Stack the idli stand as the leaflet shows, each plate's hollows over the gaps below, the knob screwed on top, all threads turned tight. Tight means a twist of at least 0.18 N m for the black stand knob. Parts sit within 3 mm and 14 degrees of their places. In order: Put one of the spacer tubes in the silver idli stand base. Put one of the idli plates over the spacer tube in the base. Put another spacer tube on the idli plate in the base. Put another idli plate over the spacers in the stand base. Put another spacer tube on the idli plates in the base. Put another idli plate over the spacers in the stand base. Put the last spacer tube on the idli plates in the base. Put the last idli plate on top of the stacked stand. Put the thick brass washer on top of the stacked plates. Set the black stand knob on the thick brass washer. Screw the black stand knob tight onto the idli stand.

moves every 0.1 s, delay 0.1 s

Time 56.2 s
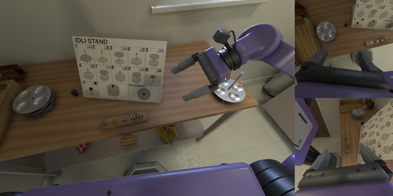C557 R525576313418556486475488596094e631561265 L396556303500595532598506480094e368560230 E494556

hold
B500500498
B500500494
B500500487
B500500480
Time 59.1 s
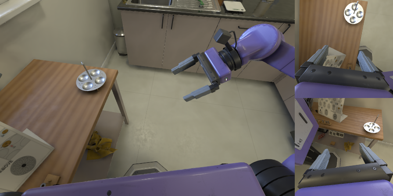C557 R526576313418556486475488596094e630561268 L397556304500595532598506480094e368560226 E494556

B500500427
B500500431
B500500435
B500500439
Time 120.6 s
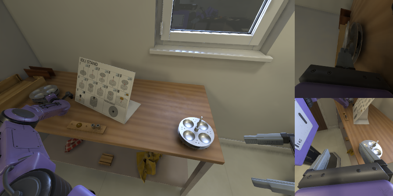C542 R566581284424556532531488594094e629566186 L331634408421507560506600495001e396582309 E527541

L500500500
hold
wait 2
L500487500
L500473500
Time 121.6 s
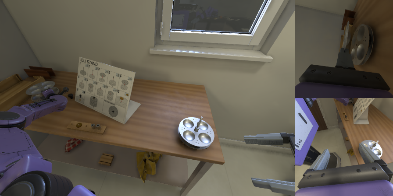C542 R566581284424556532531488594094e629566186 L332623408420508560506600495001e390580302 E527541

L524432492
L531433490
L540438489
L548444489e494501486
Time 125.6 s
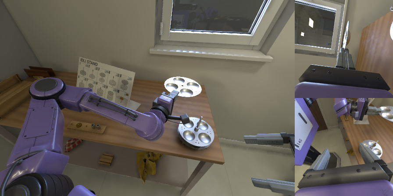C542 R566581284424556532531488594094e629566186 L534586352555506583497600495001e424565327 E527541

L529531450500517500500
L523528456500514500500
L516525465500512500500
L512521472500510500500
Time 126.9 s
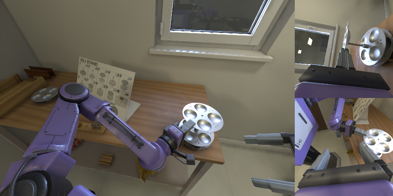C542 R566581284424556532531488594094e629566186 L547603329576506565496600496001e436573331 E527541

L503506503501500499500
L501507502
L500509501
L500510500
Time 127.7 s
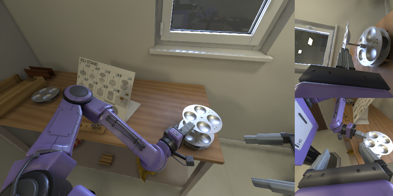C542 R566581284424556532531488594094e629566186 L548609330576505565496600497001e438576332 E527541

L499505499
L498504498
L498503498
L499504499
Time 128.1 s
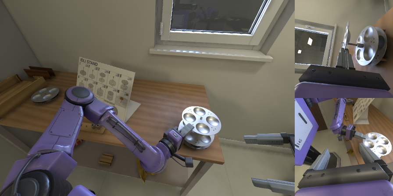C542 R566581284424556532531488594094e629566186 L548611330576505565496600497001e438577332 E527541

hold
hold
hold
hold
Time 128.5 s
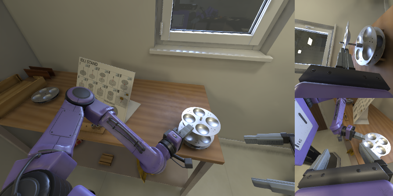C542 R566581284424556532531488594094e629566186 L548612329576505565496600497001e439578332 E527541

L500511500
L500522500
L500530500e505519500
L500531500
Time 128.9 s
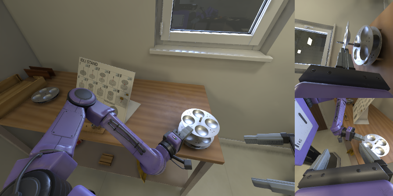C542 R566581284424556532531488594094e629566186 L548616330576505565496600497001e439579332 E527541

L500527500
L500521499500500500515
L500514500
L498510498
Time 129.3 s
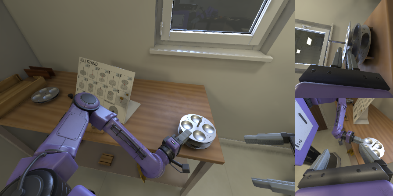C542 R566581284424556532531488594094e629566186 L548624329576505565496600497016e441584332 E527541

L491505493
L482503488499500500500
L476503492498500500500
L473504503496499500500
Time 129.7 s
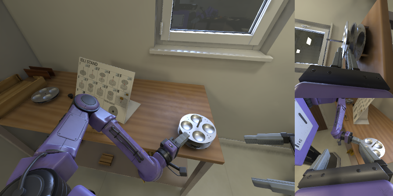C542 R566581284424556532531488594094e628566186 L545626327576505565496600497016e440586332 E527541

L468508521490498501500
L462511537483497502513
L456510546478496503500e431477479
L451506549475496503500
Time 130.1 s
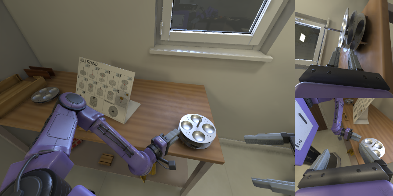C542 R566581284424556532531488594094e628566186 L534629334574514566495599485029e429583330 E527541

L448499547474497503500
L447493544474497504500
L448488538475497504500
L450484532477497503500
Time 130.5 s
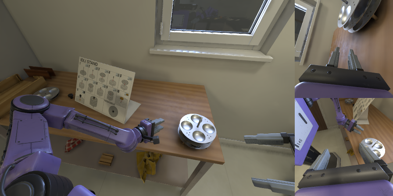C542 R566581284424556532531488594094e629566186 L517629350570535562492590458029e405575318 E527541

L453481527478496502500
L454480523479496502500
L454480520479495502500
L450480517478495502500
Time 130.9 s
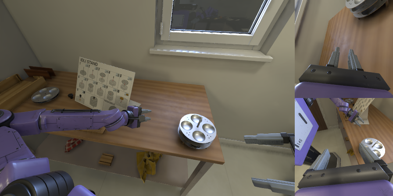C542 R566581284424556532531488594094e629566186 L501624359565552555491578437029e390576302 E527541

L444480514477494502500
L438481509476492502500
L434484504476491501500
L432489498476490501500
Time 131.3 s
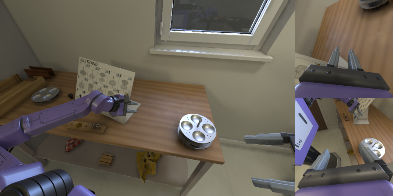C542 R566581284424556532531488594094e629566186 L483617364560565546496560420029e383585290 E527541

L430496493476489501500
L431504488475488501500
L432513483475488501500
L436522479475488500500
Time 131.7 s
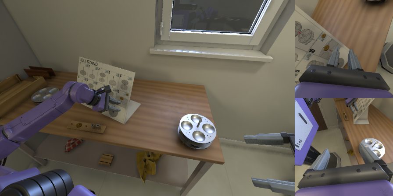C542 R566581284424556532531488594094e629566186 L461616362556575535507538408029e381592279 E527541

L441530476476488500500
L450534476478490501500
L459535478480492501500
L470533482483494502500
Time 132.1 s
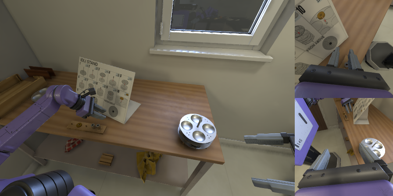C542 R566581284424556532531488594094e629566186 L443624355554581522519514403029e380596269 E527541

L480529486487496501500
L488520491492497501500
hold
L498504498498499501500
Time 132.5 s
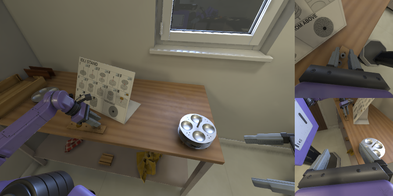C542 R566581284424556532531488594094e629566186 L437633350552584513523501403029e379596265 E527541

hold
hold
hold
L499507501
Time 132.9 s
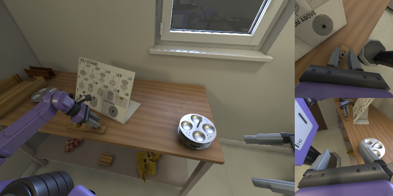C542 R566581284424556532531488594094e629566186 L437633350552585513524500403029e379596265 E527541

L499514501
L499518500
L500518500
L500515500
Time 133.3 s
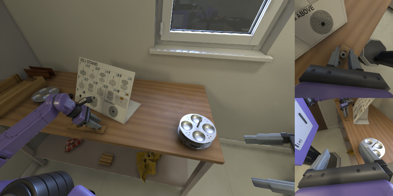C542 R566581284424556532531488594094e629566186 L436637350552585513524500403029e379597265 E527541

L500511500
L500507500
hold
hold
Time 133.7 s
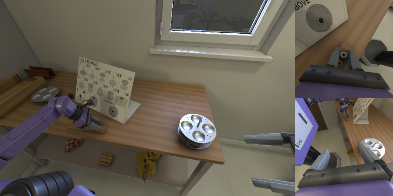C542 R566581284424556532531488594094e629566186 L436641350552585513524500403029e379597265 E527541

L500500500500500500471
hold
hold
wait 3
L501489500
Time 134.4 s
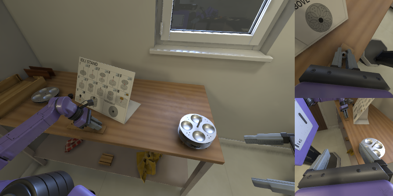C542 R566581284424556532531488594094e629566186 L436641350552585513524500403017e379597265 E527541

L504479500
L517474500
L534476500
L551479499
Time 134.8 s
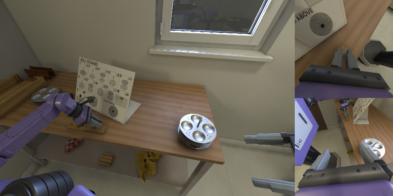C542 R566581284424556532531488594094e629566186 L439635351552585513524500403017e379596266 E527541

L563482499
L568483498500499500500
L571483496
L571482495
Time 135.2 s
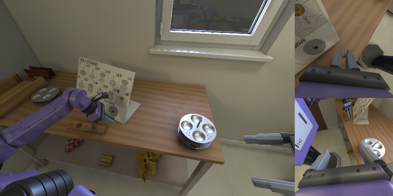C542 R566581284424556532531488594094e629566186 L459630350551585512524500403017e380593275 E527541

L572482494501499499500
L572481494
L572480493500498499500
L571479492
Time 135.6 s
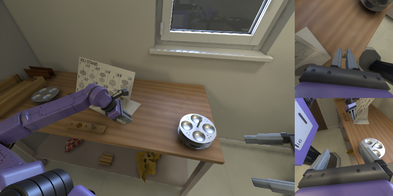C542 R566581284424556532531488594094e629566186 L482624349551585513525500403017e384583292 E527541

L571479491
L571478491500499499500
L571477491
L571476491500499499500
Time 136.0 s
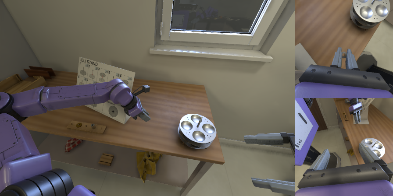C542 R566581284424556532531488594094e629566186 L504617347550585514527500404017e396565308 E527541

L571476490500499499500
L571476489
L571476488500499498500
L570476488
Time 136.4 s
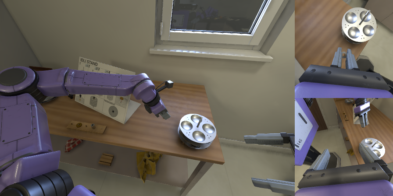C542 R566581284424556532531488594094e629566186 L526610344550585514528500404017e415551319 E527541

L569477489500498499500
L563479490
L556483491
L547489493
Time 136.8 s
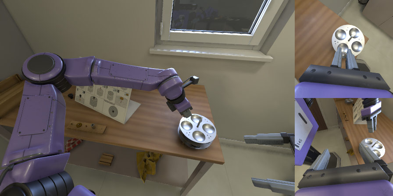C542 R566581284424556532531488594094e628566186 L547603341550585515529500404017e435544323 E527541

L538494495501499499509
L524501498
L513505499
L505505500500500499500
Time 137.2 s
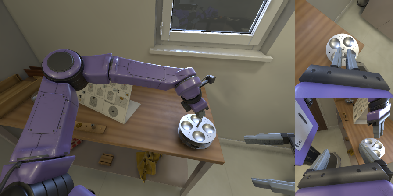C542 R566581284424556532531488594094e628566186 L559601339550585516530501405017e448542324 E527541

L501503500
hold
hold
hold
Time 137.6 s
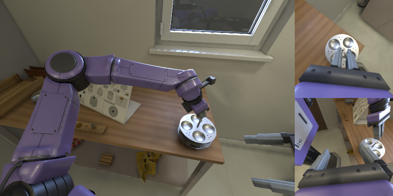C542 R566581284424556532531488594094e629566186 L559603339551585516530500405017e449542324 E527541

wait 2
L505500501
L510501503
L513501503
L512502503
L508502502
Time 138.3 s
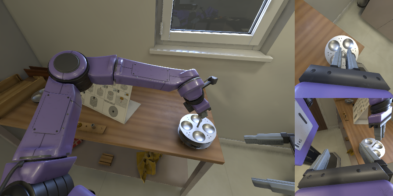C542 R566581284424556532531488594094e629566186 L562603340551585516530500405017e451543324 E527541

L504503502
L502505501500500501500
L501508500500500502500
L501511500499500503500
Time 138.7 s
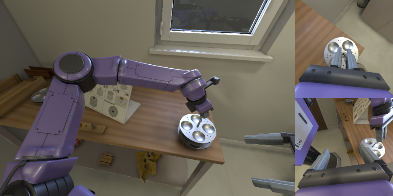C542 R566581284424556532531488594094e629566186 L564604341551585516530500405017e454543324 E527541

L502512501499500503500
L501513501
L501513500
L500510500
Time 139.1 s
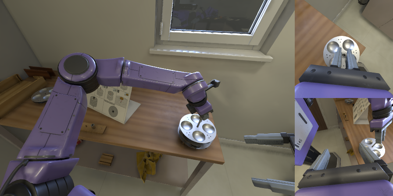C542 R566581284424556532531488594094e629566186 L564607341548587515530500405018e456544325 E527541

hold
hold
hold
L500500500
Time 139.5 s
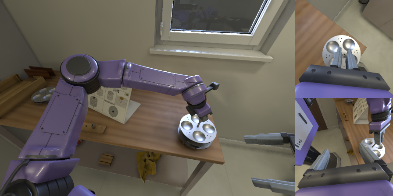C542 R566581284424556532531488594094e629566186 L564610341548587515530500405017e456545325 E527541

hold
L500506500500500499500
L500516500501500497500
L499526500501500496500
L499530500
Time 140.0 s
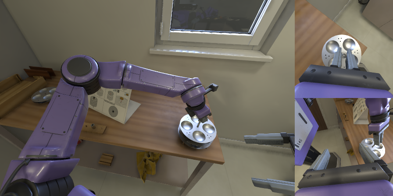C542 R566581284424556532531488594094e629566186 L564613341549586516530500405017e456546326 E527541

L500528500
L500524499
L500516499500500500513
hold
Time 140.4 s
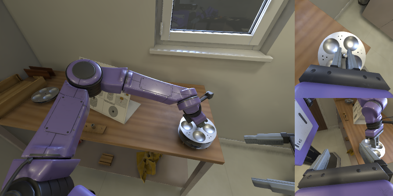C542 R566581284424556532531488594094e629566186 L564621341551585516530500405017e456550327 E527541

hold
L500501500
L496496499500500501500
L489487497499500503500
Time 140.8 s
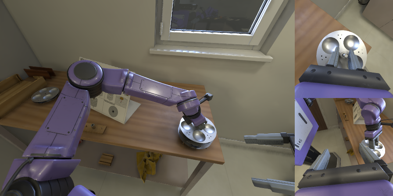C542 R566581284424556532531488594094e629566186 L564623341551585516530500405030e457551327 E527541

L481480495499500504500
L476478495
L467483497
L454492502
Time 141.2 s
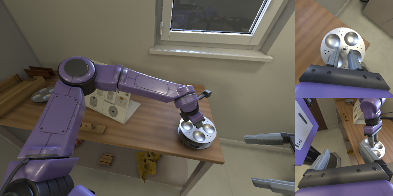C542 R566581284424556532531488594094e629566186 L558617339548586515530500405030e452548327 E527541

L441500506499500500514
L432505509499501499500
L428508511
L427509513499501499500
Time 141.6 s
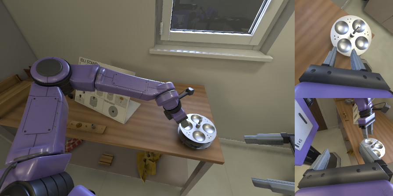C542 R566581284424556532531488594094e628566186 L540617341548586515530500404044e436547325 E527541

L427509515501500501500
L426509516503497503500
L426508518506495507500
L425508520509493509500
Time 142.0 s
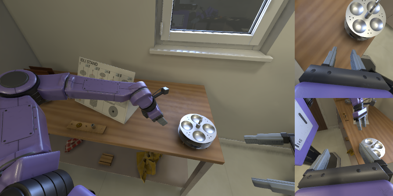C542 R566581284424556532531488594094e629566186 L517619346548586517531502405044e413554319 E527541

L424507521510492511500
L424507522510492511500
L424507522510491511500
L424507522510491511500
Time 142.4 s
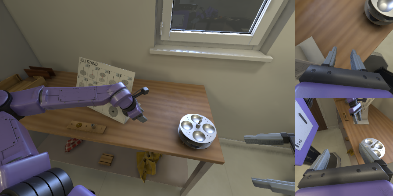C542 R566581284424556532531488594094e629566186 L492621353537588530537515408044e396563308 E527541

L424506522511491512500
L424505523511491513500
L424505523511491513500
L422505524511490513500
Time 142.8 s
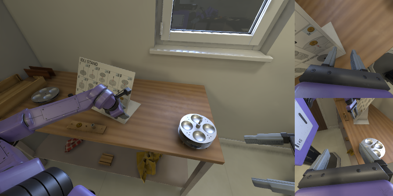C542 R566581284424556532531488594094e629566186 L469623360523587543542531415044e385583295 E527541

L421504524511489513500
L420504524511489514500
L420503523511489515500
L420503523512489515500
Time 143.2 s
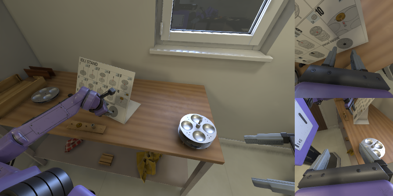C542 R566581284424556532531488594094e629566186 L445624367507583555546546424044e382596281 E527541

L421502523512489515500
L420502523512489515500
L420502522512489516500
L420502522512489516500
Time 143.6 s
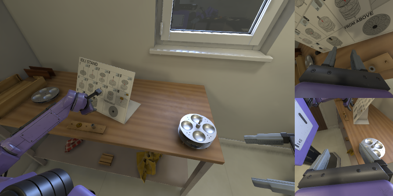C542 R566581284424556532531488594094e629566186 L420625374488575565546562436044e381601271 E527541

L421501521513489517500
L421501521513489517500e503511485
L421501519513489516500
L421502519513489516500
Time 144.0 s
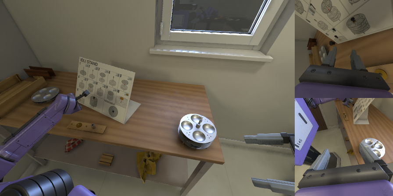C542 R566581284424556532531488594094e629566186 L395625381468562571540577451044e381603265 E527541

L421502518513489516500
L421503517513489517500
L421503516513489517500e506513504
L422504515513489516500e508515508
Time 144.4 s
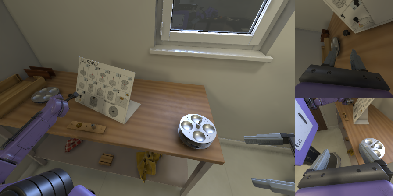C542 R566581284424556532531488594094e629566186 L370626387450545574531589467044e383607264 E527541

L424505514513490515500e510517512
L426507513512490515500e511517517
L431509510511491514500e513517520
L439509508510492512500e512514521
